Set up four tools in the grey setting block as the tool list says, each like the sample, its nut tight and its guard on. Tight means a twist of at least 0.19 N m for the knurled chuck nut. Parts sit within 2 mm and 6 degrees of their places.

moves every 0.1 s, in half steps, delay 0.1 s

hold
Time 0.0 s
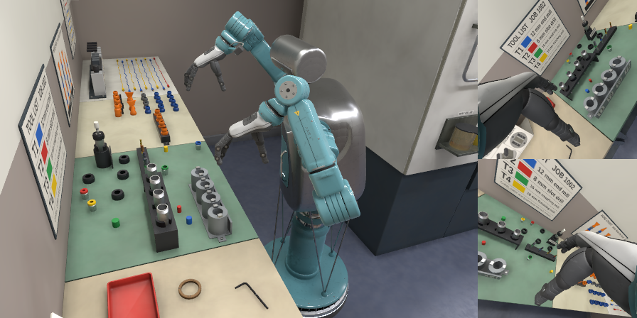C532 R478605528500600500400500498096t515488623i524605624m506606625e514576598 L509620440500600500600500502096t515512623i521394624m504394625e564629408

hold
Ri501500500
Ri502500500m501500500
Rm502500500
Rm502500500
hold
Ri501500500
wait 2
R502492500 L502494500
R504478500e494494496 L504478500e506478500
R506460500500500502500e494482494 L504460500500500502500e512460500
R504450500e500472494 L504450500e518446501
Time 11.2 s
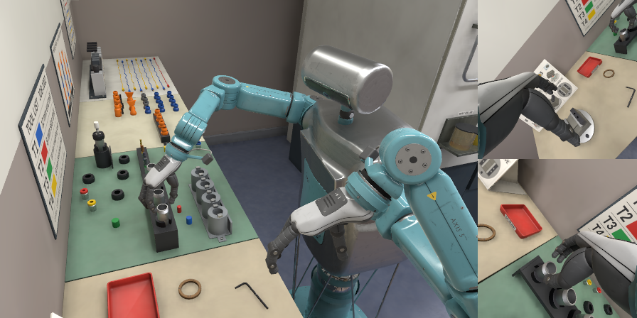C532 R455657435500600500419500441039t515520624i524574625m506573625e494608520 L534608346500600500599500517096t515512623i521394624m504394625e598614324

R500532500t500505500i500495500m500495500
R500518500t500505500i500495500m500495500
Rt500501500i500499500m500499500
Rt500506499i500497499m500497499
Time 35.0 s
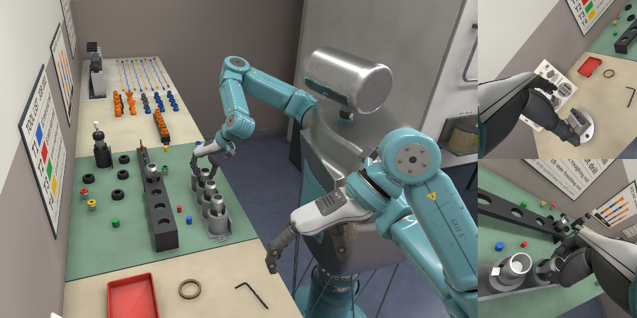C532 R481663483499600502405498530024t515527624i524565624m507567625e502597545 L534608346500600500599500517096t515512623i521394624m504394625e598614324

R502500500t500499500i500499500m500499500
Ri500501500m500501500
Rt500498500i500501500m500501500
Rt500498500i500502500m500502500
R500500500t500497500i500502500m500502500
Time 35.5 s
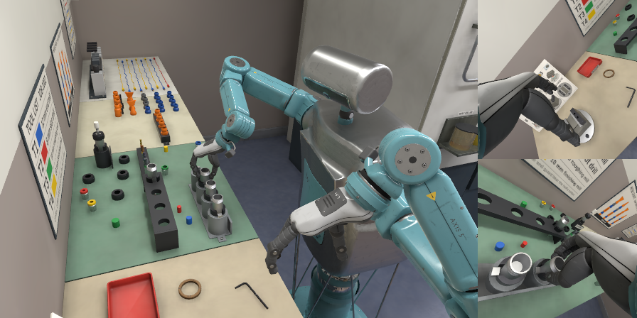C532 R481663483499600502405498530030t515525624i524569625m507570626e502597545 L534608346500600500599500517096t515512623i521394624m504394625e598614324

Rt500494500i500507500m500506499
Rt500495500m500505499
Ri500504500m499503499
R500496500t500499500i500500501m499500500
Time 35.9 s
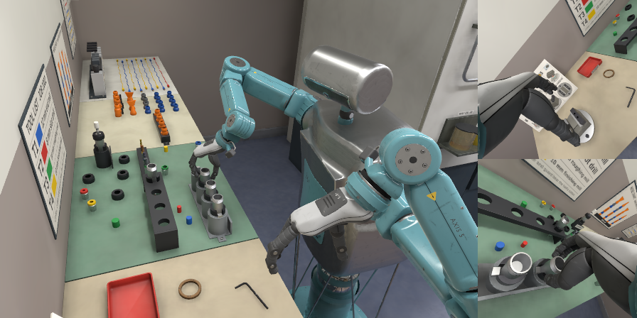C532 R481663483499600502405498530040t515520624i524575625m507575625e502597545 L534608346500600500599500517096t515512623i521394624m504394625e598614324

R500486500498500500500i500499500
R500470500496500500500i500499500
R498454502496500498500
R488446502
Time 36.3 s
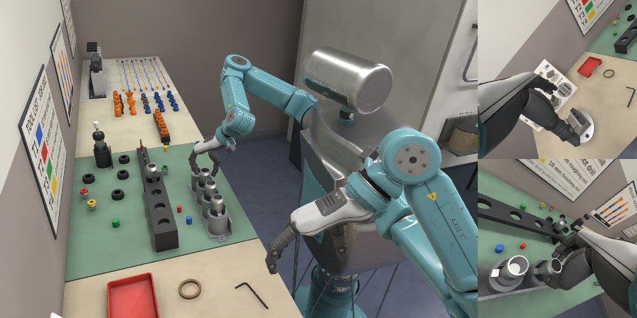C532 R481657483500600500405500530039t515519624i524574625m506574625e503595547 L534608346500600500599500517096t515512623i521394624m504394625e598614324

R470450503
R446460504
R422466507e506490504
R408474510
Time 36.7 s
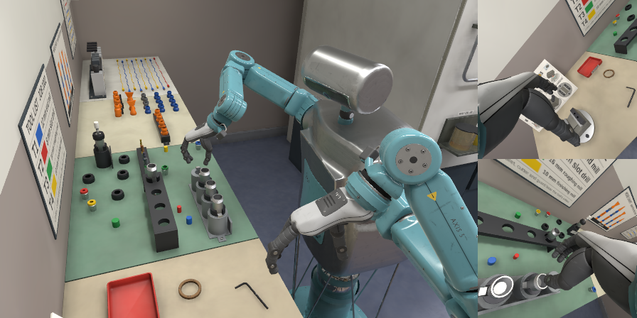C532 R468647484501600500405500530039t515519624i524574625m506574625e505593549 L534608346500600500599500517096t515512623i521394624m504394625e598614324

R400480510
R398490510
R398498510
R408510508e485514477
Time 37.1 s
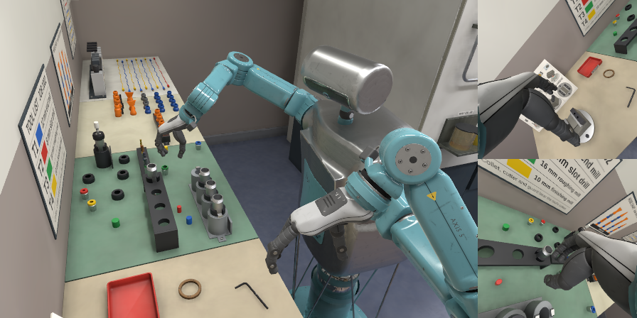C532 R449645486501600500405501530039t515519624i524574625m506574625e503595546 L534608346500600500599500517096t515512623i521394624m504394625e598614324

R424518507e487514479
R448528504e489514484
R472538501
R488536500
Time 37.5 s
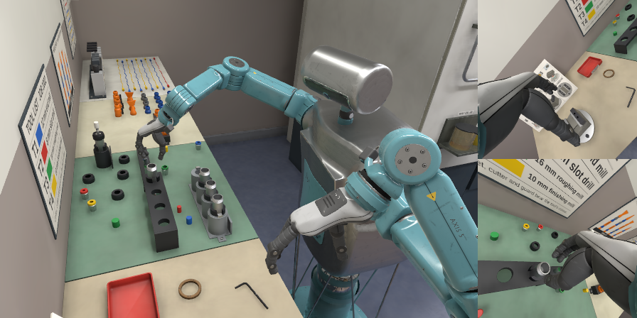C532 R437652487501600500405500530039t515519624i524574625m506574625e500598542 L534608346500600500599500517096t515512623i521394624m504394625e598614324

R498524500
R500510500
hold
hold
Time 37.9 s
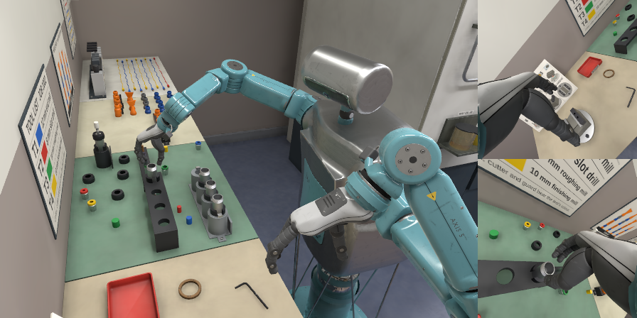C532 R437654487500600500405500530039t515519624i524574625m506574625e500600542 L534608346500600500599500517096t515512623i521394624m504394625e598614324

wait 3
R500512500
R500526500
R500538500
R498542500t500502500i500498500m500497500
R500532500t500504500i500496500m500495500
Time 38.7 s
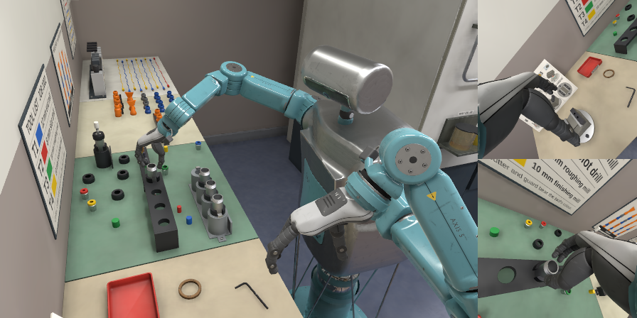C532 R437659487500600500405500530039t515520624i524574625m506574625e499603542 L534608346500600500599500517096t515512623i521394624m504394625e598614324

R500518500i500496500m500495500
Rt500504500i500496500m500496500
Rt500503500i500497500
R500500500t500503500i500496500m500496500
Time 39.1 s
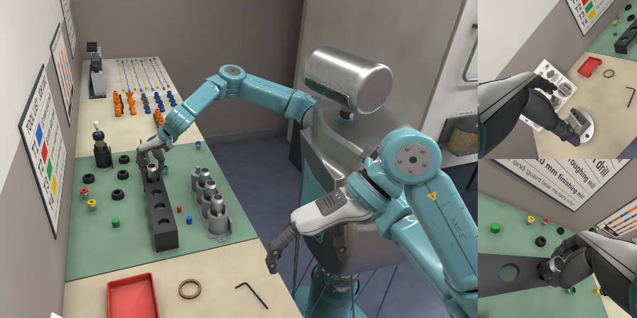C532 R437663487500600500405500530027t515525624i524567625m506567625e499604542 L534608346500600500599500517096t515512623i521394624m504394625e598614324

Rt500503500i500496500m500495500
Rt500501500i499500500m501500500
Rt501509498i499496499m500496498
Rt502520494i499491497m499491496
Rt503527491i499486496m499487495
Ri498487496m499487495
Rt503526491i498486496m500486495
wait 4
R500488500
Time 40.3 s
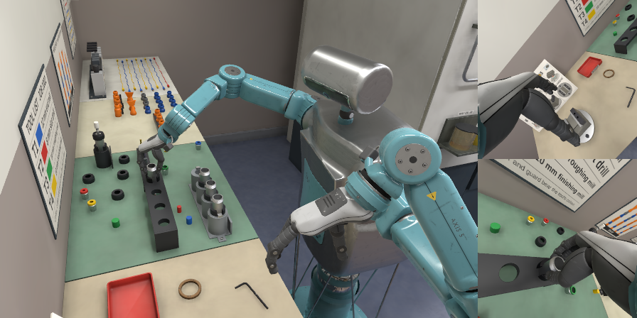C532 R437663487500600500405500530023t515527624i525565625m506565625e499604542 L534608346500600500599500517096t515512623i521394624m504394625e598614324

R500474500
R500444500
R500420500e510462500
R502406500e512458498
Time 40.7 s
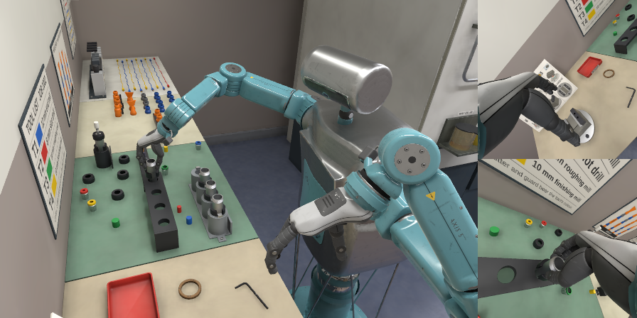C532 R437651487500600500404500530023t515527624i525565625m507565625e500600542 L534608346500600500599500517096t515512623i521394624m504394625e598614324

R504408500e514458499
R522424507500502500500e518464511
R543444516500506500500e519474523
R569458525500510500500e528476541
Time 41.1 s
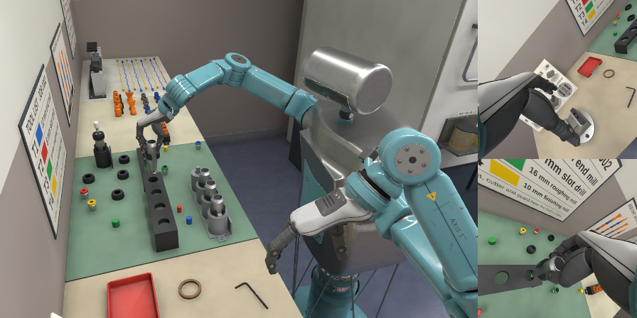C532 R441638489500600500405500531023t515527624i525565625m507565625e503593544 L534608346500600500599500517096t515512623i521394624m504394625e598614324

R591466532500512500500e532478547
R603478536500512500500e536484554
R607490538500514498500e536490554
R597504536500512498500e532496545
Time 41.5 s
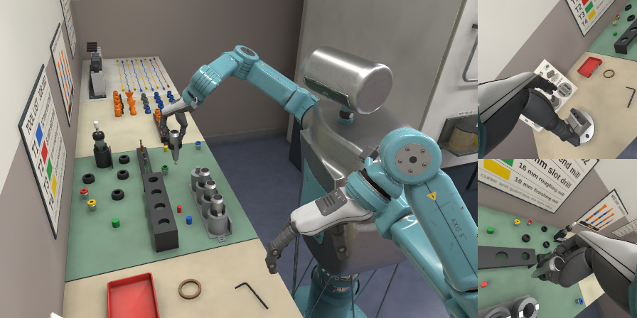C532 R464634497499600500409500541023t515527624i525565625m507565625e510590555 L534608346500600500599500517096t515512623i521394624m504394625e598614324

R581516529500510498500e525502535
R555530520500508498500e513510525
R532536511e504512512
R514528505
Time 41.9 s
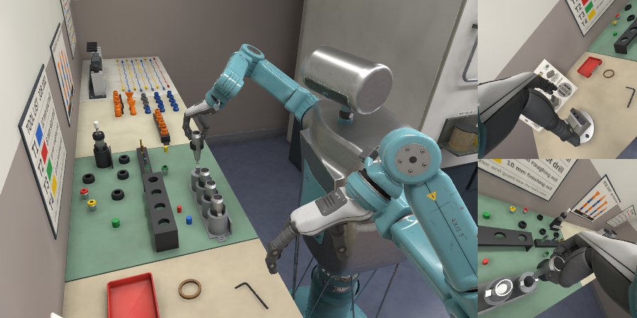C532 R474640500499600500410500544023t515527624i525565625m507565625e514591561 L534608346500600500599500517096t515512623i521394624m504394625e598614324

R504512502
R500502500
hold
hold
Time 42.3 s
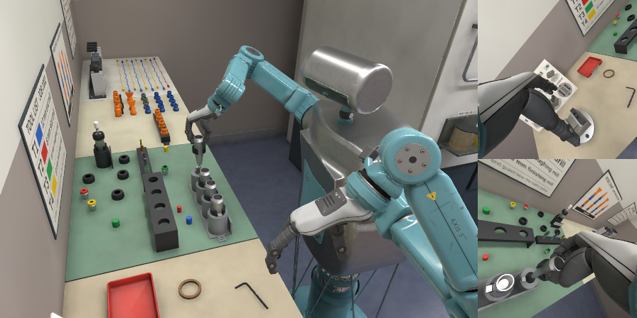C532 R474642501500600500410500544023t515527624i525565625m507565625e513592561 L534608346500600500599500517096t515512623i521394624m504394625e598614324

hold
hold
R502506498502504500500
R502516498502508502500
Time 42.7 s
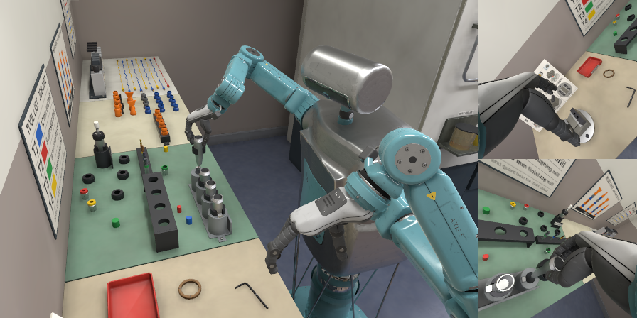C532 R474643501500600500411500546023t515527624i525565625m507565625e513592561 L534608346500600500599500517096t515512623i521394624m504394625e598614324

R502522498502506502500
R502526500504502500500
R502536500
R500548498
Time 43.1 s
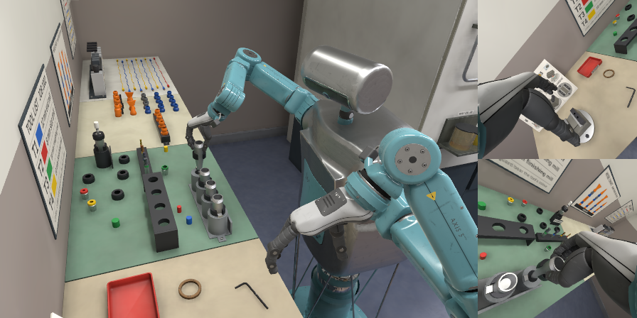C532 R474650500499600502412498548023t515527624i525565625m507565625e511594559 L534608346500600500599500517096t515512623i521394624m504394625e598614324

R500554500
R500552500e490520496
R502540500e494512500
R502526500
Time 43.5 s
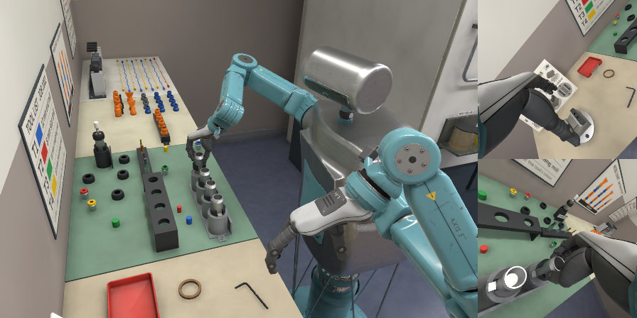C532 R474660500500600502412499548023t515527624i525565625m507565625e508599558 L534608346500600500599500517096t515512623i521394624m504394625e598614324

R502514500
R500506500
R500500500
hold
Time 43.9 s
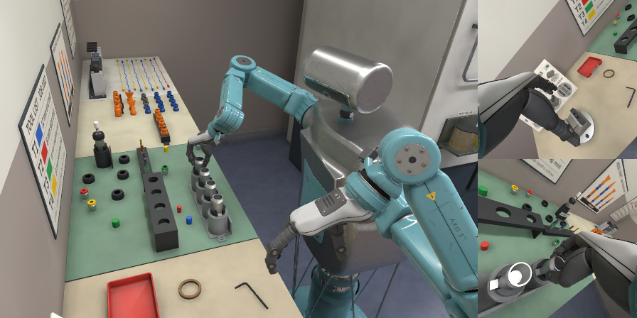C532 R474663501499600502412498548023t515527624i525565625m507565625e508600558 L534608346500600500599500517096t515512623i521394624m504394625e598614324

hold
R500500500t501514496i498493498m500493497
Rt500499500i500499500m500499500
R502498500i500501500m500501500
Rt500499500i500502500m500502500
Rt500499500i500502500m500502500
Rt500498500i500502500m500502500
Rt500494500i500507500m500507499
Rt500495500i499506500m500506499
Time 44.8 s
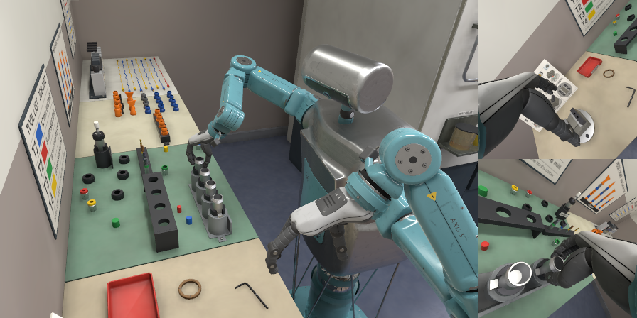C532 R475662501499600502412498548032t515523624i525570626m507570626e508600558 L535608346500600500599500517096t515512623i521394624m504394625e598614324

Ri499504500m500504500
Ri499500500
R500494500
R500482500498500500500
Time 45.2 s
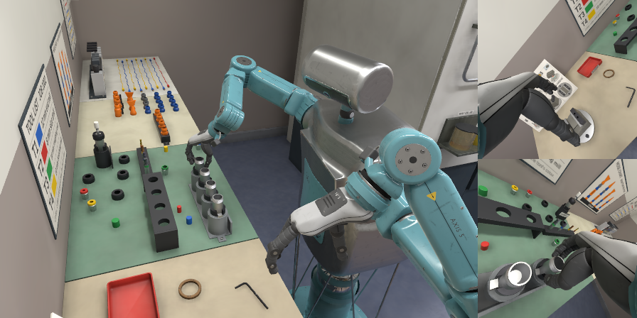C532 R475662501500600502412498548039t515520624i524574626m507574626e508600558 L534608346500600500599500517096t515512623i521394624m504394625e598614324

R500464500496500500500
R500444500
R498442508498500498500
R497454524
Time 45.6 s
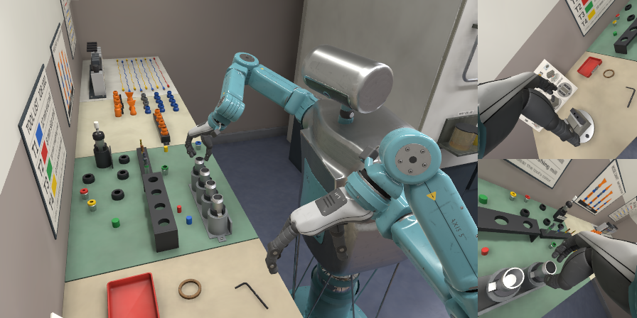C532 R474652501500600500412500547039t515520624i524573626m507574626e511597561 L535608346500600500599500517096t515512623i521394624m504394625e598614324

R494474548t500501501i500499500m500498500
R491490574t501506499i500496499m500496499e548516558
R488504596t500502500i500497500m500497500e563530573
R486516607t500504499m500498499e571544575
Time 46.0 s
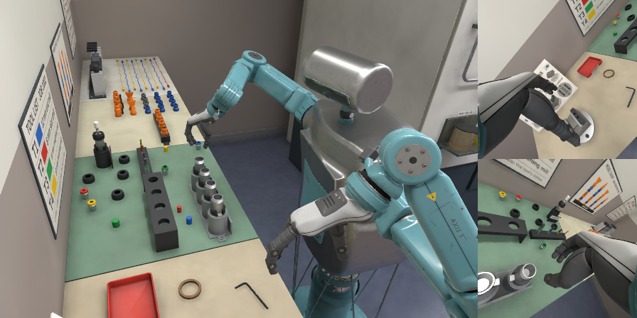C532 R472650518500600500412501548033t515523624i524571625m507571625e520600572 L534608346500600500599500517096t515512623i521394624m504394625e598614324

R485522611t500511498i500495499m500495498e577550571
R485526611500498502500t500501500i500499500m500499500
R485530611t500505499i500496499m500497499
R487534612t500495501i500502500m500502501
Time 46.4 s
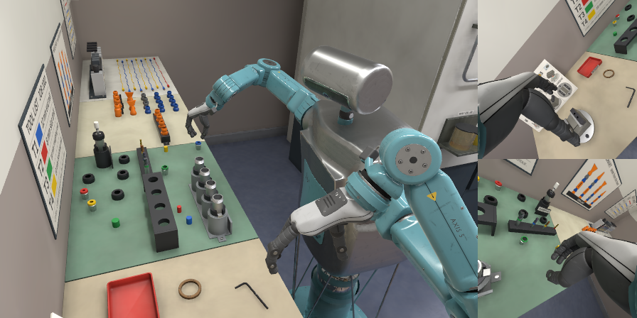C532 R469655542500600499412500547024t515528623i524567625m507568624e537611585 L535608346500600500599500517096t515512623i521394624m504394625e598614324

R487538610t500496501i500502500
R488542608
R488544602i500501501
R488548590
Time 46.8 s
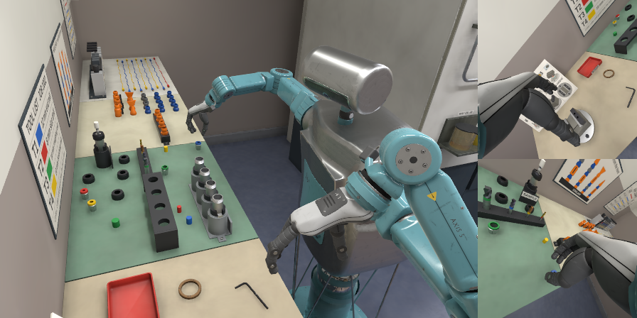C532 R467663561500600499412500547031t515524624i524570625m507570625e550620591 L535608346500600500599500517096t515512623i521394624m504394625e598614324

R491550568
R494550540
R497538518
R500522506
